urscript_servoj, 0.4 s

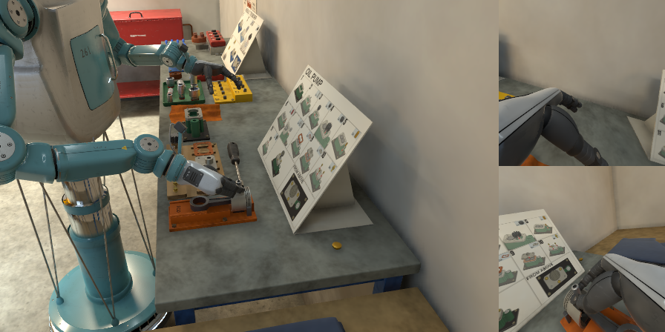R joints 14 49 -40 103 -17 -42 143, 530 -296 75, 66 50 -56, 60 -80 0, 2, tips 15 35 124, 16 59 125, 7 45 63. L joints -8 40 -12 124 5 -42 102, 460 245 132, 52 -63 -57, -77 -64 0, 96, tips 15 12 123, 21 -106 124, 4 -106 125. Torso joints 409. Base. Camera 590 -1082 588, -3 86 -50, 100 3 -1
servoj([0.2468, 0.8558, -0.7006, 1.7898, -0.3020, -0.7330, 2.5023]) # right
rq_move(251) # right
set_thumb([0.015, 0.035, 0.124]) # right
set_index([0.016, 0.059, 0.125]) # right
set_middle([0.007, 0.045, 0.063]) # right
servoj([-0.1420, 0.7050, -0.2087, 2.1623, 0.0955, -0.7246, 1.7725]) # left
rq_move(0) # left
set_thumb([0.015, 0.012, 0.123]) # left
set_index([0.021, -0.106, 0.124]) # left
set_middle([0.004, -0.106, 0.125]) # left
set_torso([0.409])
set_base([0.000, 0.000, 0.0000])

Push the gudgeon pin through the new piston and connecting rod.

servoj([0.2408, 0.8534, -0.6983, 1.7869, -0.3096, -0.7290, 2.5062]) # right
rq_move(255) # right
set_thumb([0.015, 0.037, 0.123]) # right
set_index([0.016, 0.057, 0.124]) # right
set_base([0.000, 0.000, 0.0001])
